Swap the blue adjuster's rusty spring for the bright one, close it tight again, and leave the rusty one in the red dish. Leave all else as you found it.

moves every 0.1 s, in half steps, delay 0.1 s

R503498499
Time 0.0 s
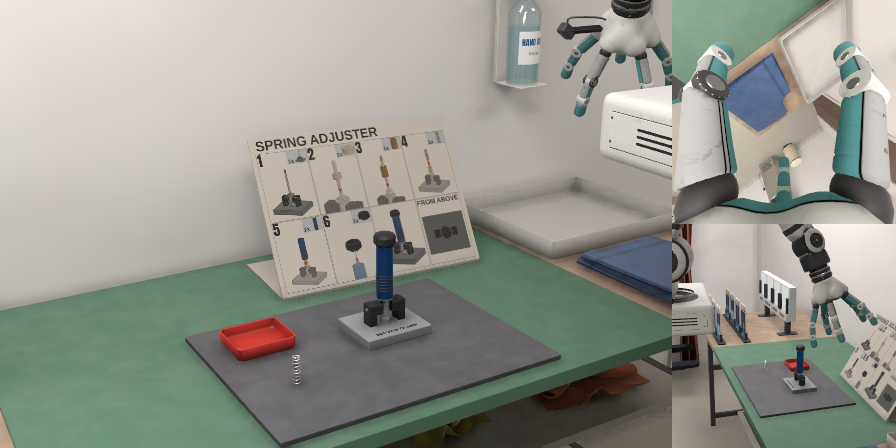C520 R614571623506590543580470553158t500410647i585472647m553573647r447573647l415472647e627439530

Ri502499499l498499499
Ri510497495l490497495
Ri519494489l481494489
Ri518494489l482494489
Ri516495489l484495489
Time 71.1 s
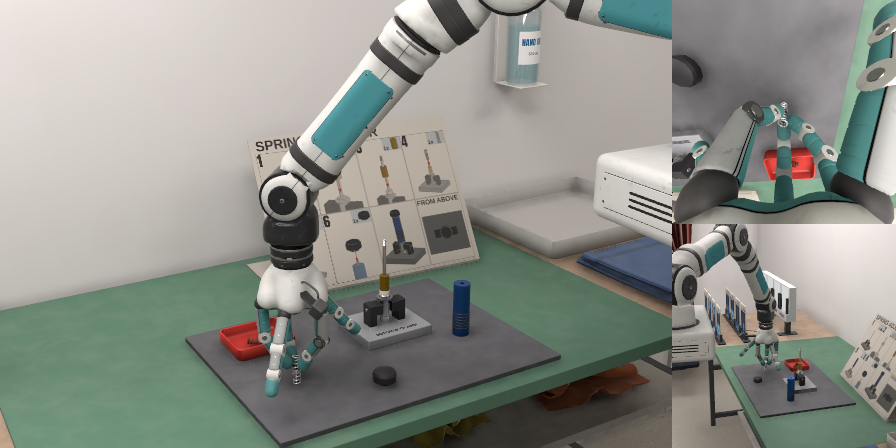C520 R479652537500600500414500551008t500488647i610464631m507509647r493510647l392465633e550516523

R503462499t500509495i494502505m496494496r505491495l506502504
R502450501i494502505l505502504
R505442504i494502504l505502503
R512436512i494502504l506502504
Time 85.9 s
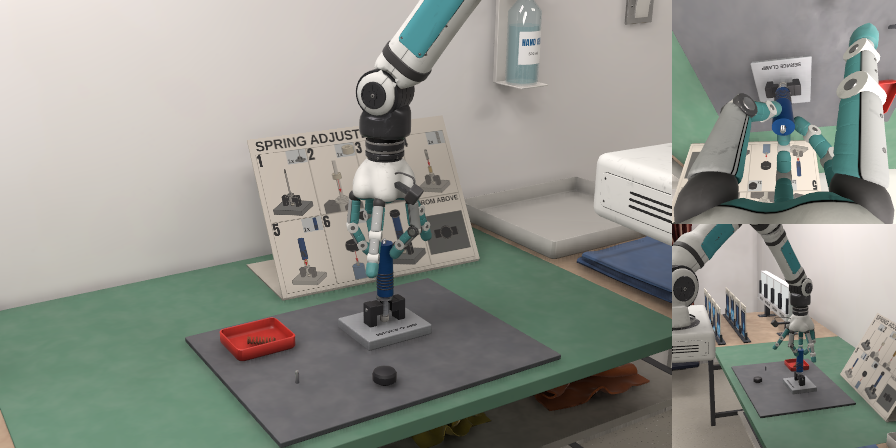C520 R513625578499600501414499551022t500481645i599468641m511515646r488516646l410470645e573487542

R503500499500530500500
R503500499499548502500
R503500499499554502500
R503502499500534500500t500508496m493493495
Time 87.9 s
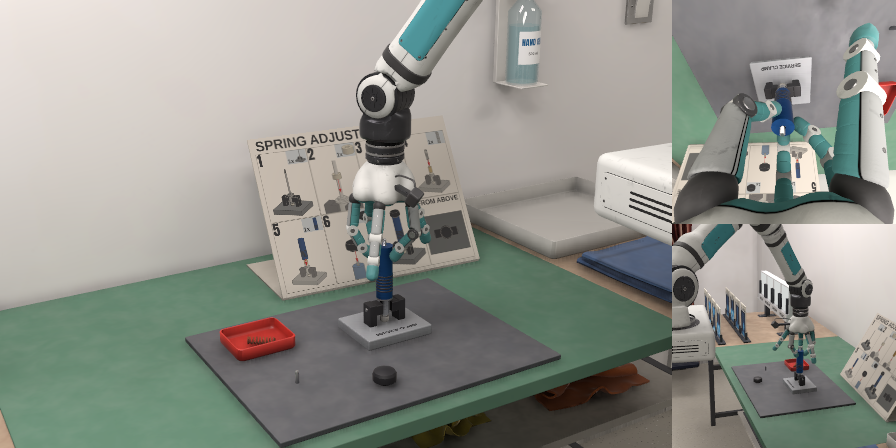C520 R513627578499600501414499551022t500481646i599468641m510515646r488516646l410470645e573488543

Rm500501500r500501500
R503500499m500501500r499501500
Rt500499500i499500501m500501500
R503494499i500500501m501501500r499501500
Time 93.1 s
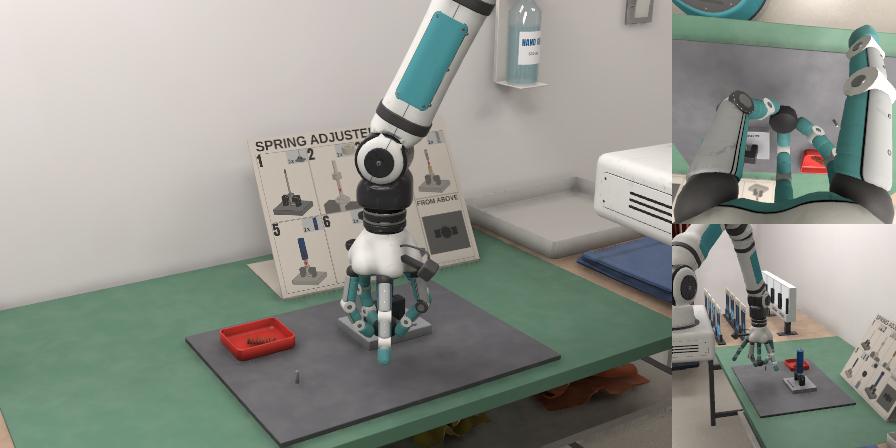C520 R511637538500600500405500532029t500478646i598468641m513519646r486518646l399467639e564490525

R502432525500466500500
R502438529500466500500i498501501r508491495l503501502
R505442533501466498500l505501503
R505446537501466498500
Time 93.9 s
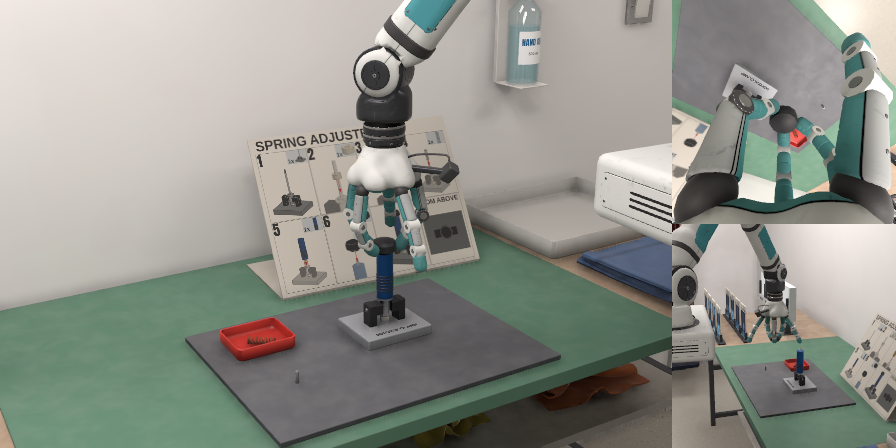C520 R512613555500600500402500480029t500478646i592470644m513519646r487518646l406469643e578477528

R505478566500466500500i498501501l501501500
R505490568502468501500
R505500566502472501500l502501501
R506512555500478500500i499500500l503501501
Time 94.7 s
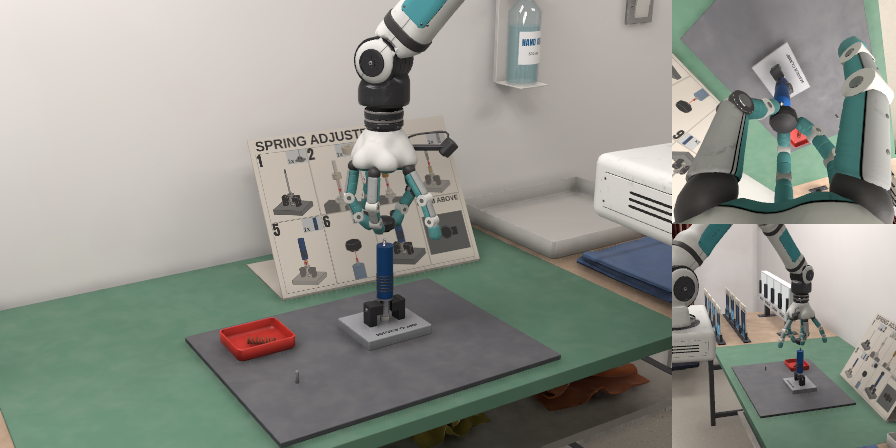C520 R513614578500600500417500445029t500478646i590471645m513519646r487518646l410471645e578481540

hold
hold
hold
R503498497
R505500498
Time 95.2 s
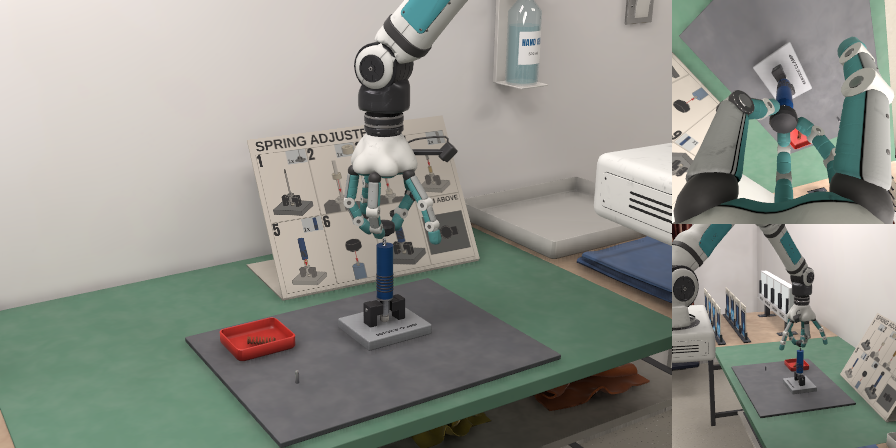C520 R513616579500600500417500444029t500478646i589471645m513519646r487518646l411471645e577483541

R505504498
R504506500
R503508499
R503508499
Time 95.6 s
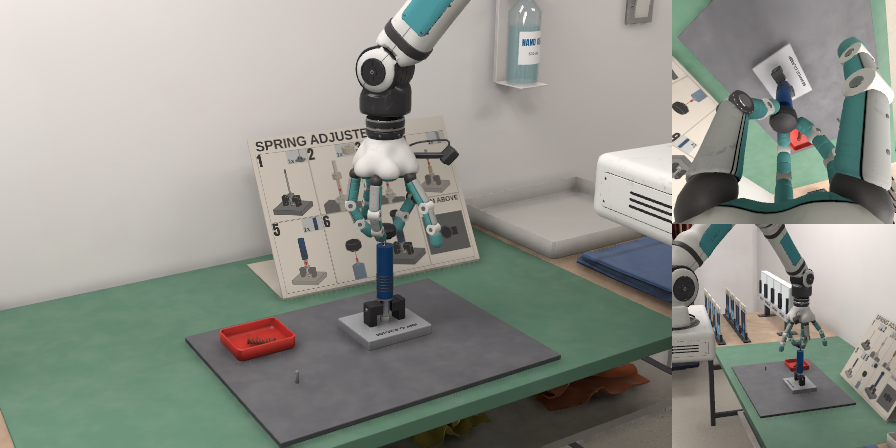C520 R513617578500600500417500444029t500478646i589471645m513519646r487518646l411471645e577483541

R503508499
R503508499
R503506499
hold
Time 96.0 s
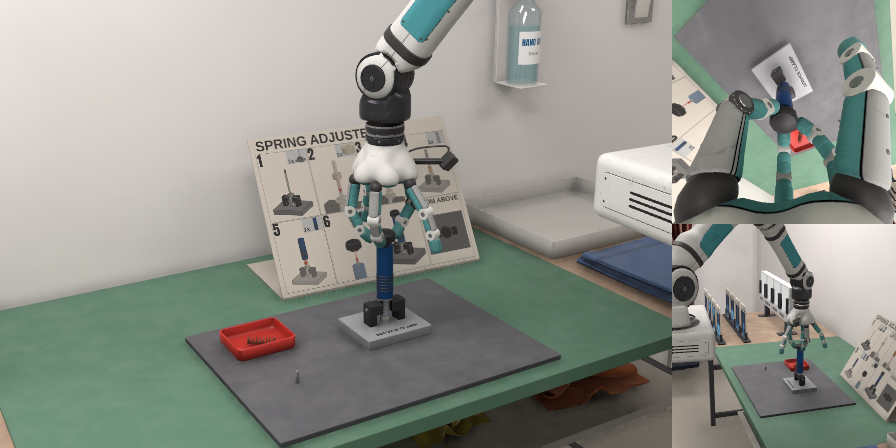C520 R513619578500600500417500444029t500478645i589471645m513518646r487518646l411471645e576484542

R503498499
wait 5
R504498500500544500500
R504498500500586500500t500510496r508493495
R503498499500600500500t500509496
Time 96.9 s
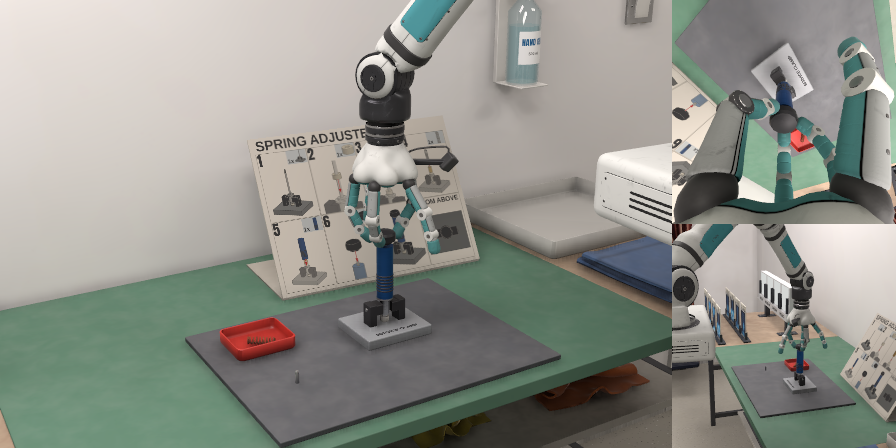C520 R513619578500600500410500455029t500478646i589471645m514518646r487518646l411471645e576484542

R503498499500602500500m493492495r507492495
R503500499500602500500
R504500500500602500500r506492496
R504498500500602500500
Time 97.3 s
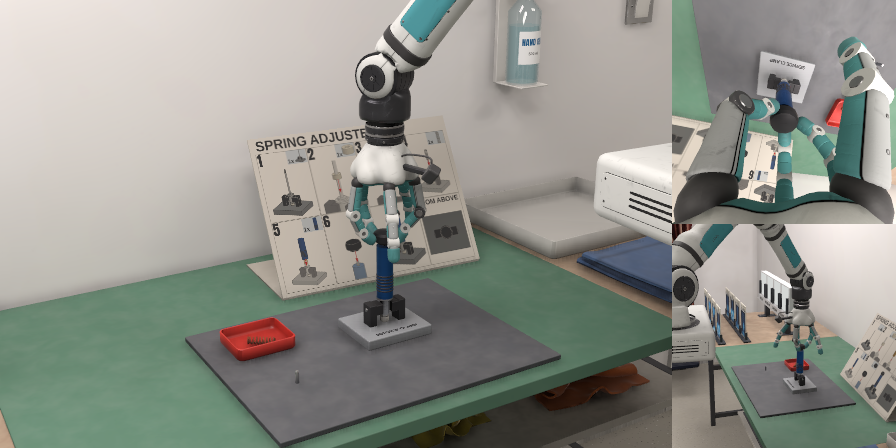C520 R513619579500600500405500530029t500478646i589471645m514518646r488519646l411471645e576484542

R503498499500602500500
R503500497500602500500
R505500498500602500500
R504498500500600500500
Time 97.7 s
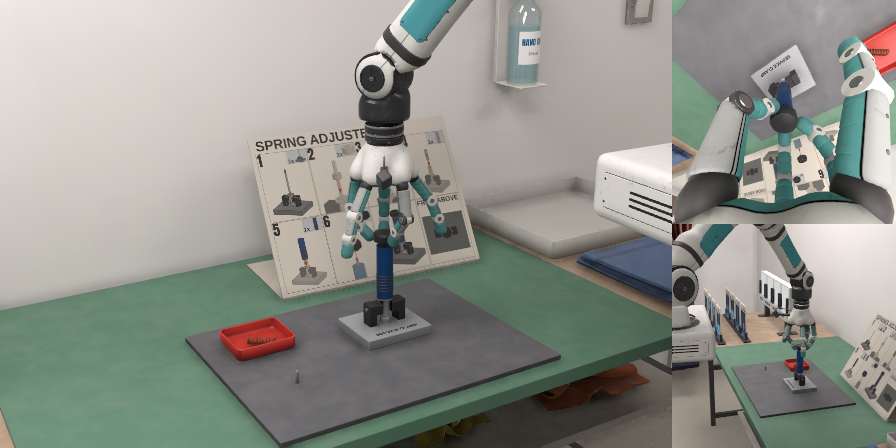C520 R513619579500600500454500589029t500478646i589471645m514518646r488519646l411471645e576484541

R503498499500600500500
R503500499499602502500t500509496m491493496r505492496
R503500499499602502500
R503498497500602500500
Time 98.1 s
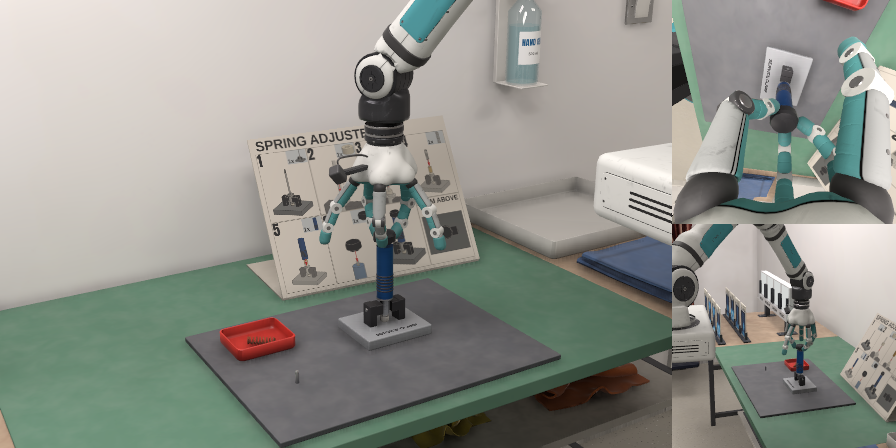C520 R513619579500600500529500596029t500478646i589471645m514518646r488518646l411471645e576485542

R503500497500602500500
R503500497500602500500
R505500498500602500500
R503500499500602500500
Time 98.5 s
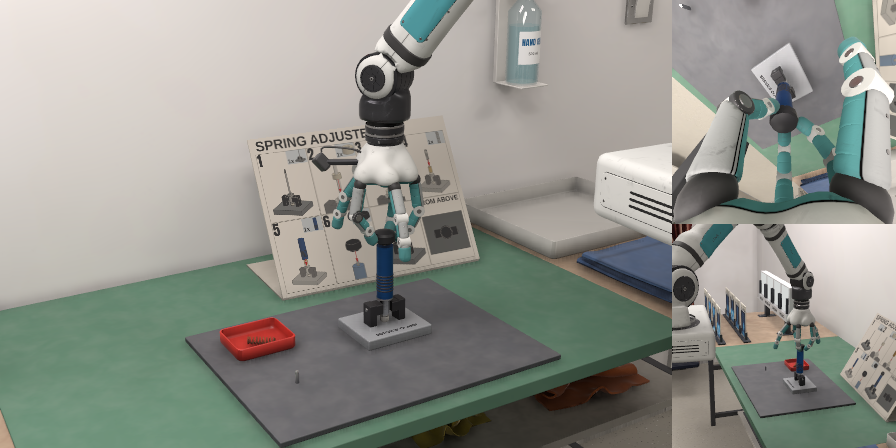C520 R513619579500600500588500547029t500477646i589471645m514518647r487518646l411471645e576484542

R503500499500602500500
R503500497500594500500
R503500497500558500500
R503500499500520500500
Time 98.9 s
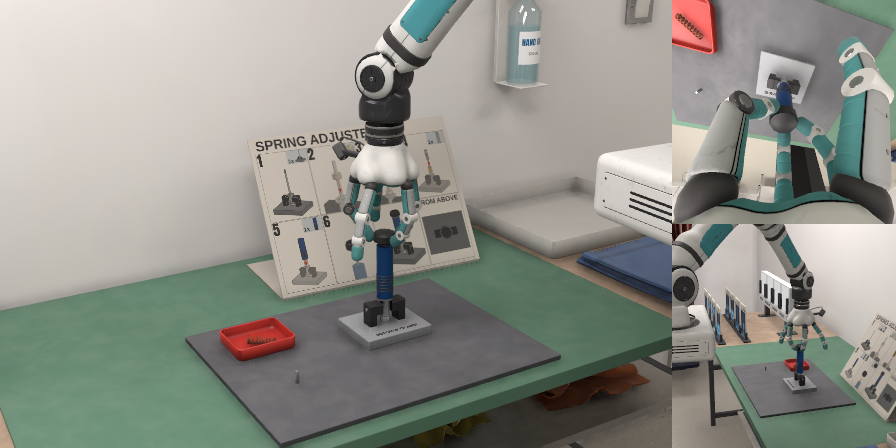C520 R513619579500600500597500474029t500477646i589471645m514518646r487518646l411471645e576485542

hold
hold
R503500499500496500500t500505498m496497498r503496498
R503500499500494500500t500501500m500499500r501500500
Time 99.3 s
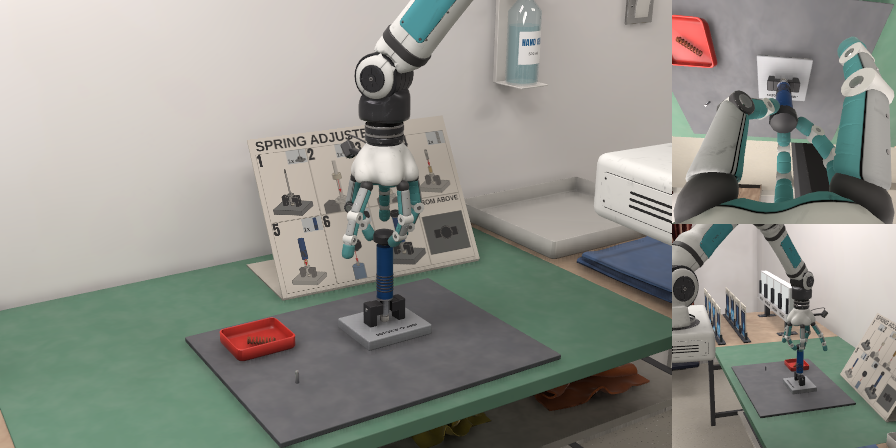C520 R513619579500600500594500465029t500477646i589471645m513518646r487518646l411471645e576485542

R503500497499492502500t500499500m501500500r500501500
R503500497499490502500m501501500r500501500
R503498499500480500500t500499500
R503498499500466500500m500502500r499501500
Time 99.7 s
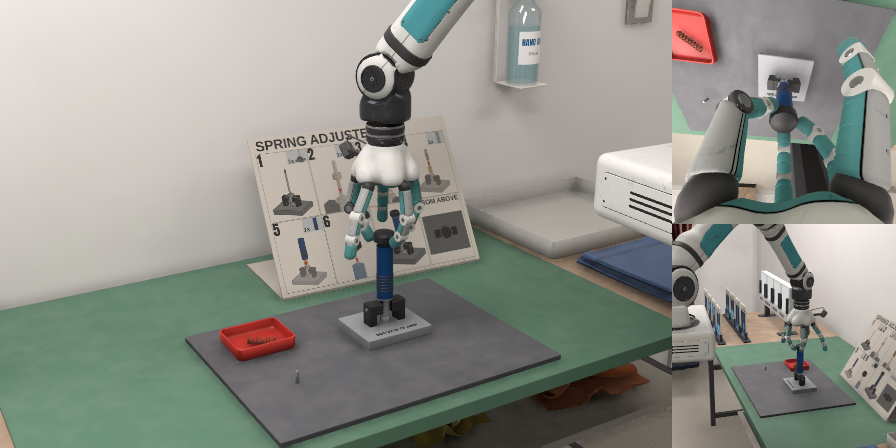C520 R513620578500600500595500470032t500475647i589471645m515519647r486519647l411471645e576485542

R503498499500438500500t500495500i502500499m503504500r497504500l498499499
R503498499500412500500i512496494r497504500l489496494
R503496499500402500500i513496492m502503500l484495491
R503496499500400500500t500499500i515495490l485495490
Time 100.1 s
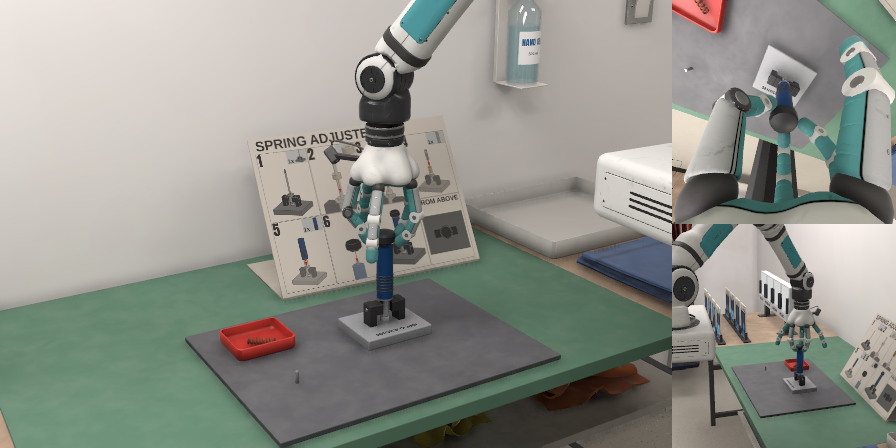C520 R514620578500600500599500515039t500471647i593470644m516522647r484522647l408470643e576485542

R503498499499398502500i511496492r499501500l488496491
R502498501499398502500i510497492l491497493
R502498501500398500500i506498495
R503498499500398500500i503499497
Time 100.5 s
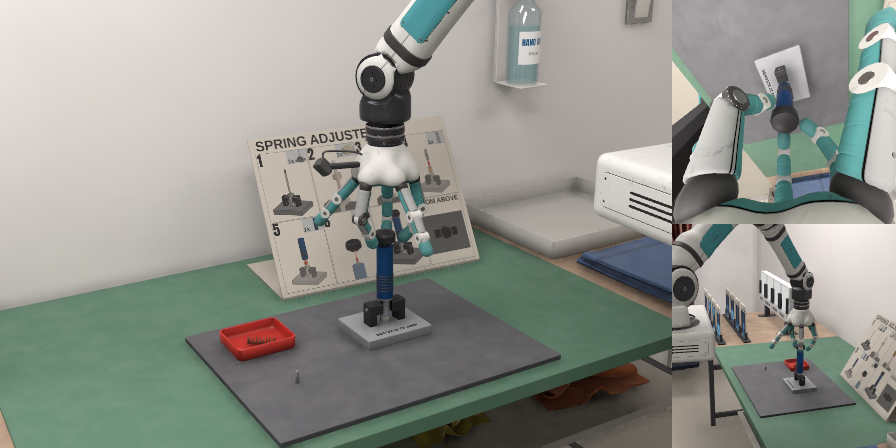C520 R513620578500600500560500580043t500470647i610464632m517524647r483523647l390464632e576485542

R503498499500398500500i504499496l499500499
R503498499500398500500i503499497
R503498499500398500500
R503498499499400502500i503499497l498499498
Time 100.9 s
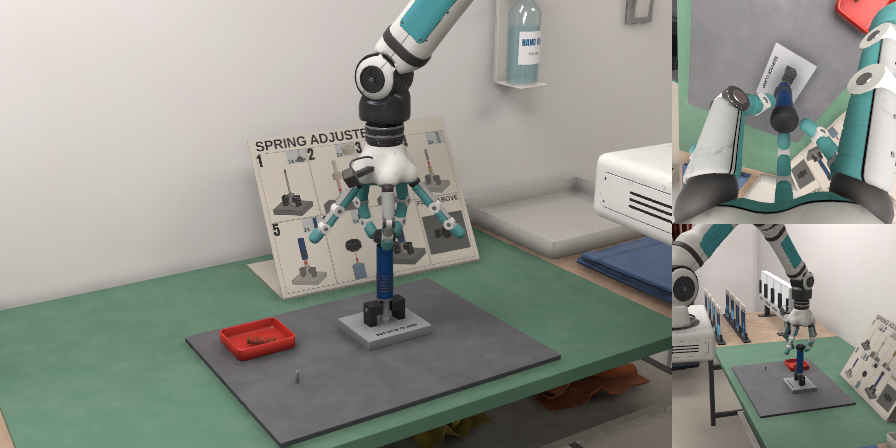C520 R513620579500600500486500599043t500470647i611464631m517524647r483524647l389464631e576485542

R503496499499400502500
R503496499500398500500
R503498499500398500500
R503500499500398500500
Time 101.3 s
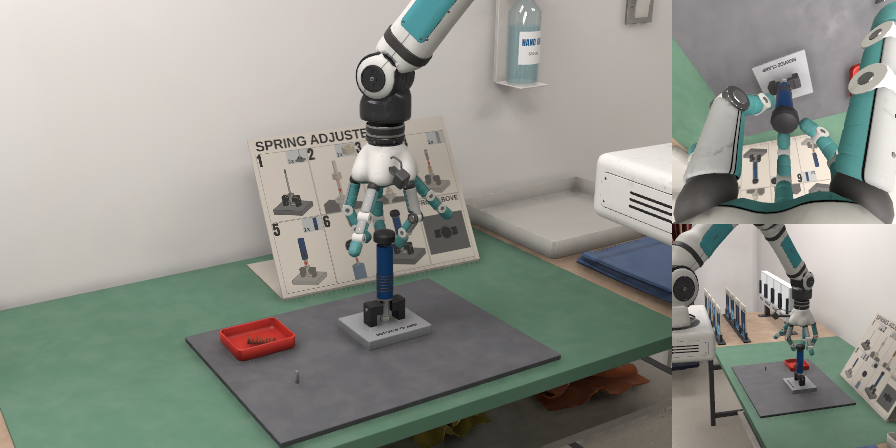C520 R514620579500600500420500561043t500470647i612464630m517524647r483524647l388463630e576484542

R503498499502398501500
R503498499502398501500
R503498499500400500500
R503498499500400500500
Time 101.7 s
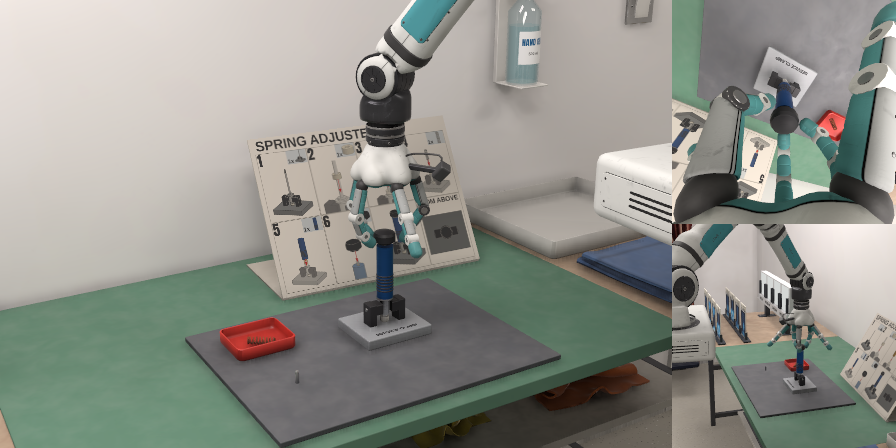C520 R514620579500600500401500487043t500470647i612464630m517524647r483524647l387463629e576484542

R503496499500398500500
R503496499500398500500
R501498498500398500500
R503498499500398500500
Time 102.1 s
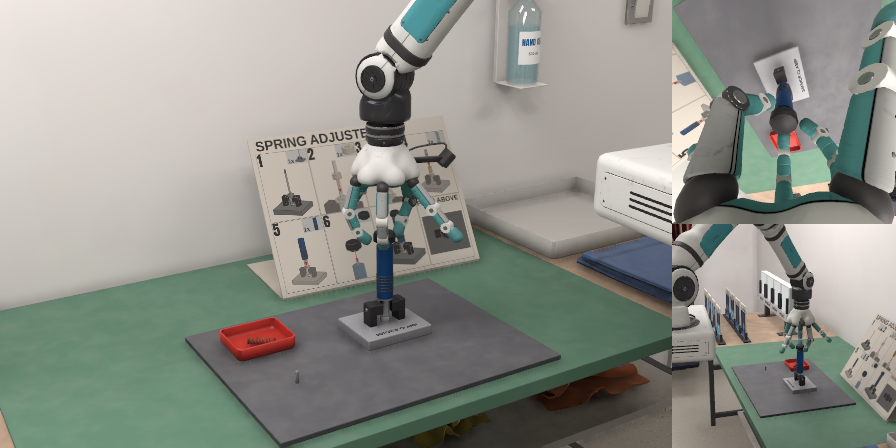C520 R513620579500600500439500421043t500470647i612464630m517524647r483524647l387463629e576484542

R503498499500398500500
R503498499500400500500
R503498499500400500500
R503498499499398502500
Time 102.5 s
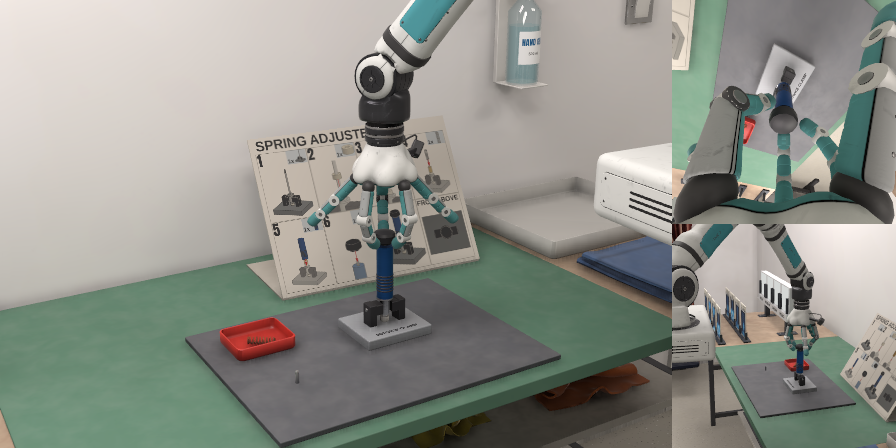C520 R513620578500600500512500401043t500470647i612464630m517524647r483524647l387463629e575485542

R503498499499398502500
R503498499502426501500
R503496499502468501500
hold
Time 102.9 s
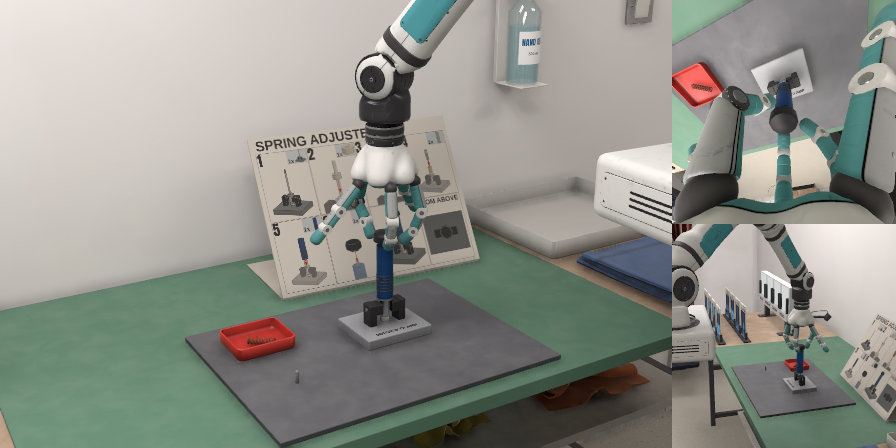C520 R513620579500600500573500431043t500470647i612464630m517524647r483524647l387463629e576485542

hold
Rt500501500i501499499m500499500r501500500
R501496498500500500500t500504500m498497500r503497500
Rt500505500m497496500r503496500
R500496500500502500500t500505500i501500499m497496500r503495500
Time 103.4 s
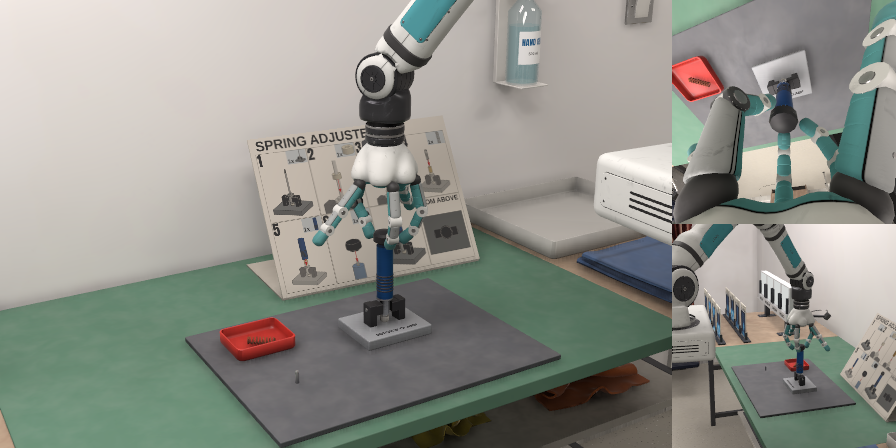C520 R513619578500600500575500434041t500472647i612463630m517523647r483523647l387463629e576484541

R502496501500504500500t500505500m497496500r503495500
R503498499500504500500t500505500m498498500r502497500
R503498499500506500500t500503498m498497498r502497498
R503498499500512500500t500507496i498501502m495494496r505494496l503501503
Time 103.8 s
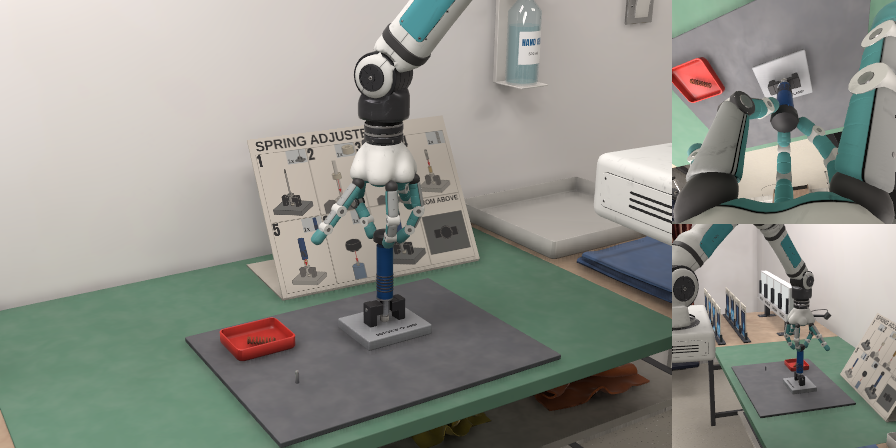C520 R513619578500600500574500432032t500476647i611464631m515520647r486520648l387463629e576484541

R503498499500522500500t500510494i495502504m493492495r506491494l506502506
R503498499500554500500i493502506l508503507
R503496499500586500500t500510495i493502505l507502506
R503496499500600500500i494502505r505491496l506502505
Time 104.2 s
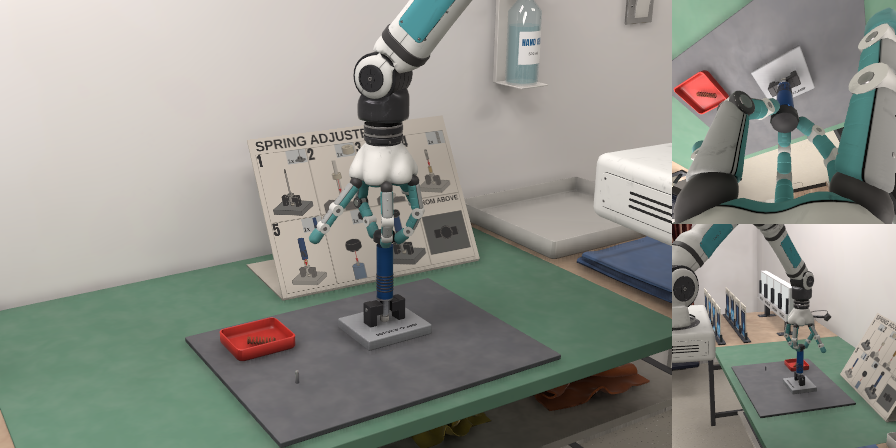C520 R513619578500600500556500417030t500478646i607465635m514518646r487519646l393465634e575485542

R503496499502602501500i494502504l506502504
R503496499502602501500i494502504
R503496499500604500500i496501502m493493496
R503496499499604502500i496501502l504502503
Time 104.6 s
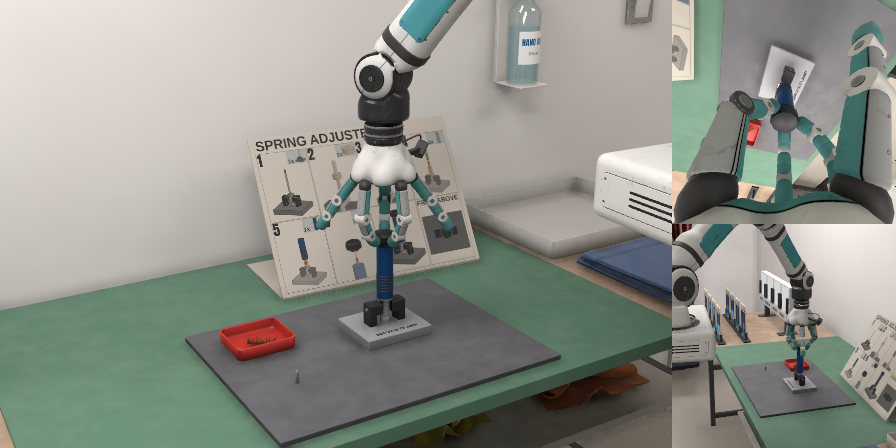C520 R513619579500600500483500402030t500477646i599468640m514518646r487519647l400467640e576485541

R503496499500602500500i496501502l506502503
R501496498500602500500i495502503l505502503
R501498498500604500500
R503496499500604500500i496501502m493494496l503501501
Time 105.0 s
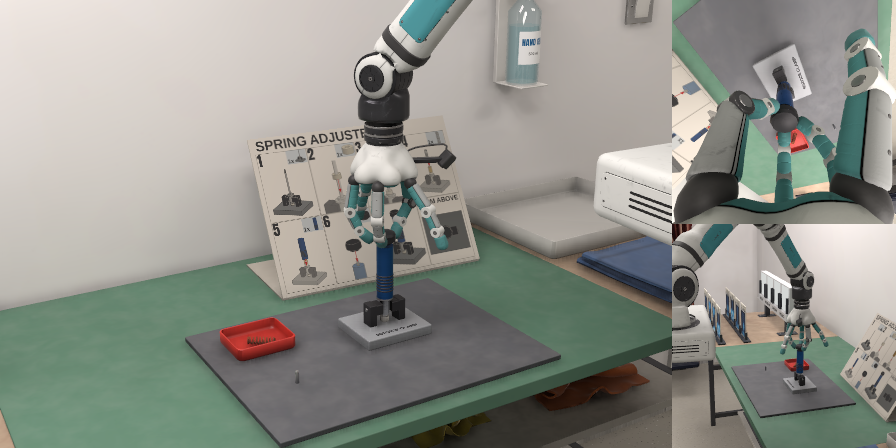C520 R513619579500600500418500443030t500477646i594469643m514518646r487519647l406470643e576485542

R503496499500602500500
R501498498500602500500
R501496498500604500500t500511495i498501501l503501501
R501496498499604502500
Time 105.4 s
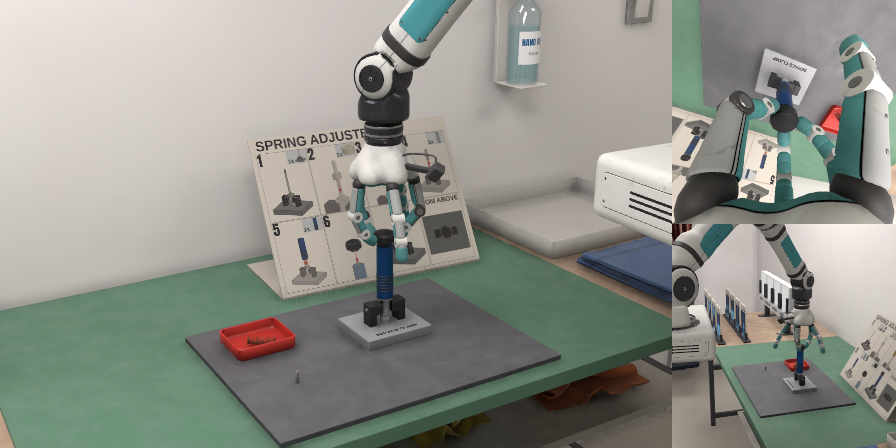C520 R513620579500600500402500518029t500477646i591470645m514518646r486518647l409471644e575485542

R501498498501602503500
R501496498500602500500
R501496498500604500500
R501498498500604500500
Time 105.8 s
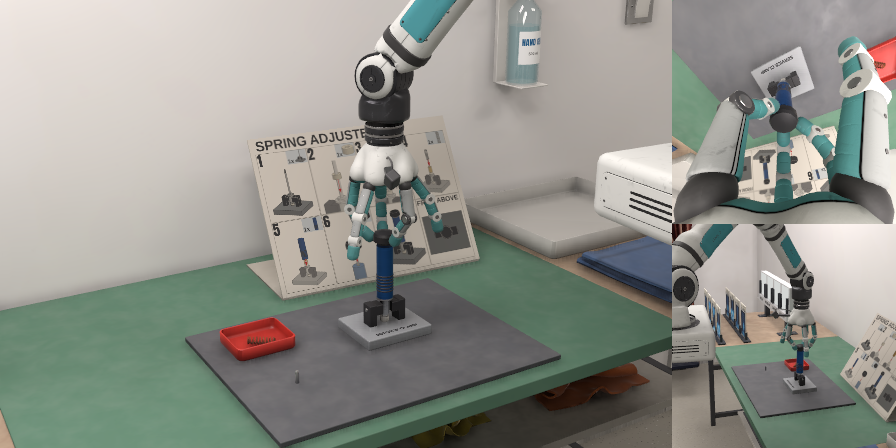C520 R513619579500600500444500583030t500477646i590471645m513518646r486518647l411471645e575485542

R501496498499602502500
R501496498499602502500
R501498498500604500500
R501498498500604500500
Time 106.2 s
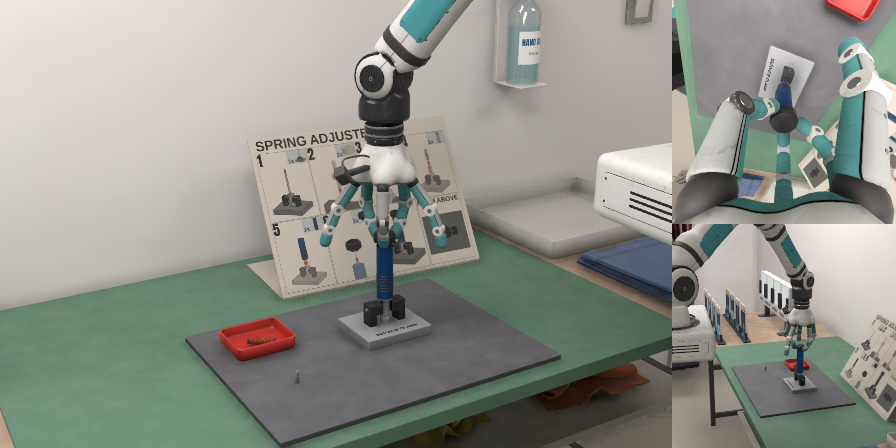C520 R513620579500600500519500598030t500478646i590471645m513518646r486519647l411471645e576485542

R501496498502604501500
R501496498502602501500r507491495
R500498500500602500500
R502498501499604502500
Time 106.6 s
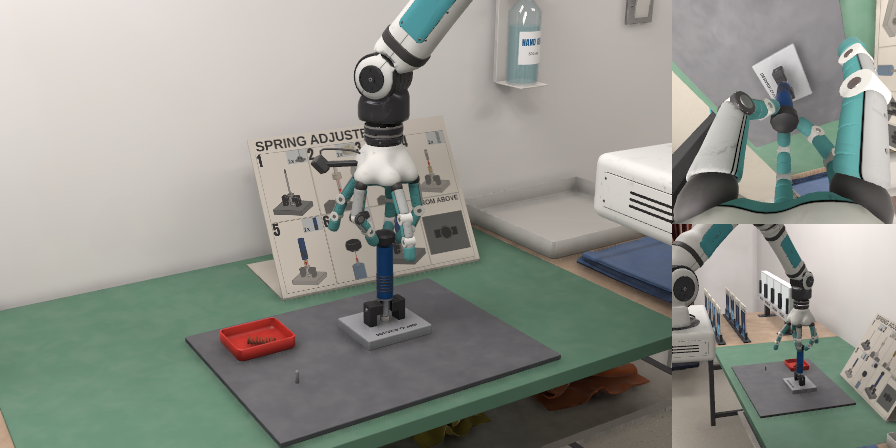C520 R513620578500600500583500556030t500478646i590471645m514519647r486519647l411471645e575485541

R502496501501604503500
R503498499502602501500
R503498499500576500500
R503496499500534500500
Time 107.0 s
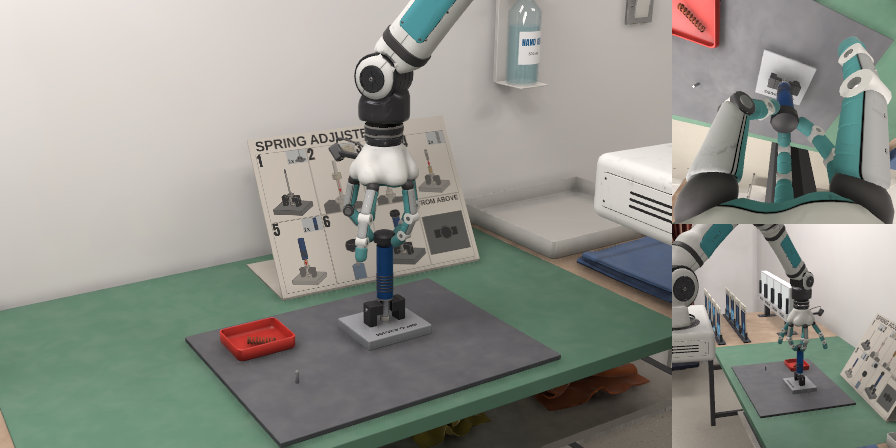C520 R513620578500600500598500480030t500478646i590471645m514519647r486519647l411471645e575485541

Rt500508496m493495496r505492495
hold
Rt500507497r505492496
Rt500504499m497497499r503496499
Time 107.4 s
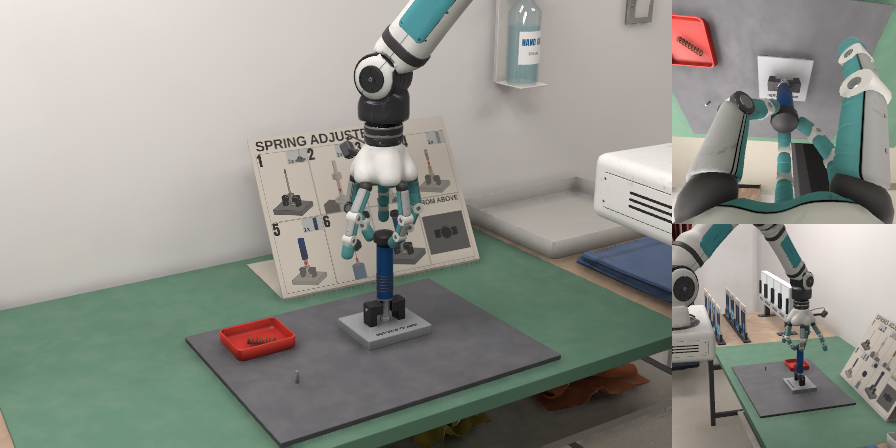C520 R513620578500600500594500466030t500478646i590471645m514519646r486519646l411471645e575485541

R503498499500496500500t500501500m501500500r500500501
R503498499500494500500t500500499
R503498499500492500500t500499499m501500499r500500499
R503498499500484500500m500501499r500501499
R503498499499476502500t500499500i502499499m501501500r499502499l498499499
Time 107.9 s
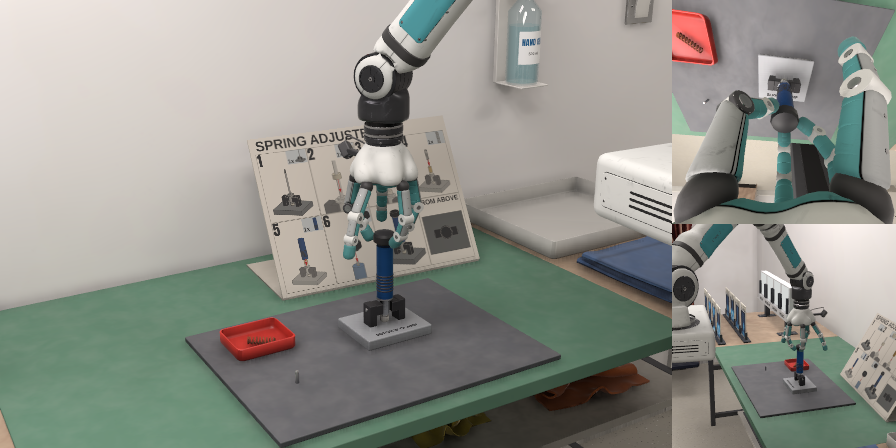C520 R513620578500600500595500470033t500476646i590471645m515520647r485520648l411471645e575485541

R503498499499452502500t500495500i504499498m503504500r497504499l496499498
R503498499500420500500t500494500i513496492l488496494
R503498499500404500500t500496500i513496492r498502500l487496492
R503498499500400500500i513496491m500501500l485495490
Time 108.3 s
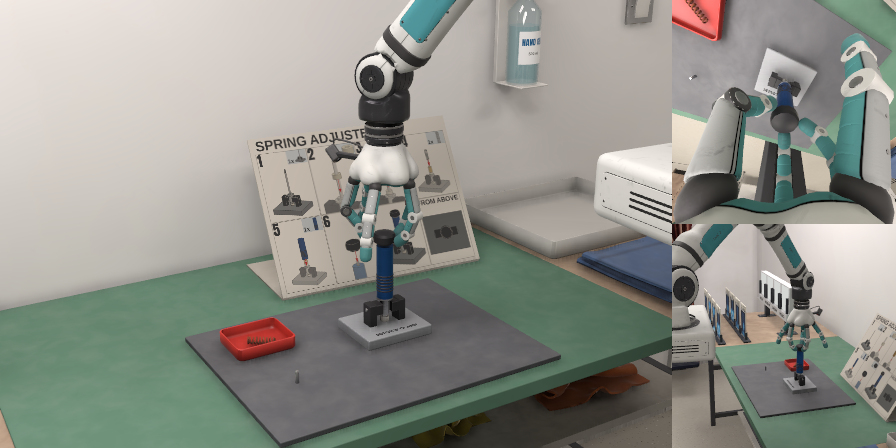C520 R513620578500600500600500508041t500472646i594470643m517523646r483523646l406470643e575485542

R503498499500398500500i511496491l488496491
R503498499500398500500i509497493
R503496499500398500500i506498495l495498495
R503496499500398500500i503499497l497499497
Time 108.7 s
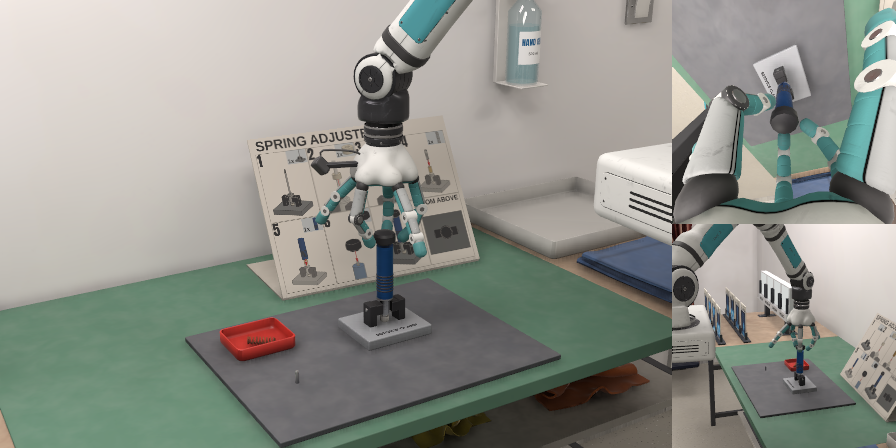C520 R513620578500600500566500575043t500470646i609465632m517524646r482524646l391465632e575485542

R503498499499398502500
R503498499499398502500
R502498501500400500500
R503498499500400500500
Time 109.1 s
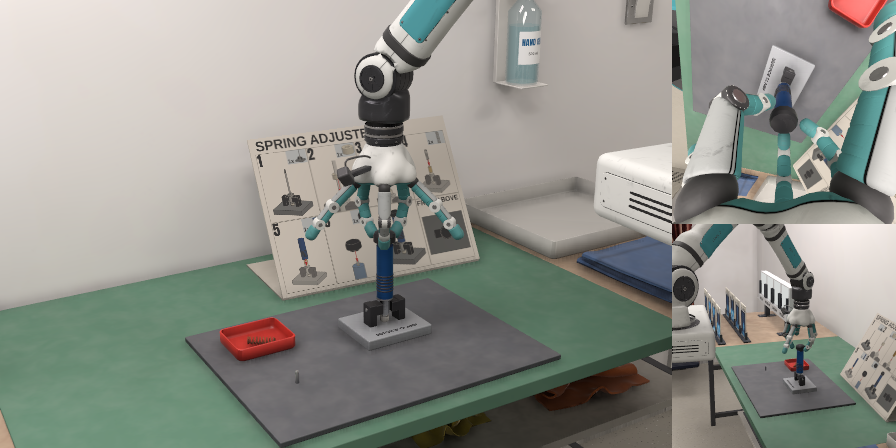C520 R513620578500600500493500600043t500470646i612464630m517524646r482524646l388464629e576485542

R503498499500398500500i501500500
R503498499502398501500
R503498499500398500500
R503496499500398500500
